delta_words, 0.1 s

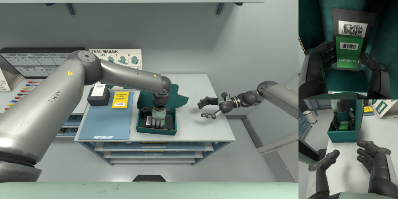R 303 579 373, -88 47 1, 1 0 100, 44, tips 0 -32 145, 23 30 146, 0 30 146, -23 30 147. L 51 666 352, -1 100 0, 10 0 100, 49, tips 0 34 144, 23 -33 147, 0 -33 147, -23 -33 146. Base. Head 0 52. Camera 1558, 0 79 61, 100 0 0

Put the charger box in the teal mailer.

R right 0 tipaway 0 open 1t500500500i500501500m500500500r500500500 L right 0 tipaway 0 open 1t500501500i500499500m500499500r500499500 B500500500
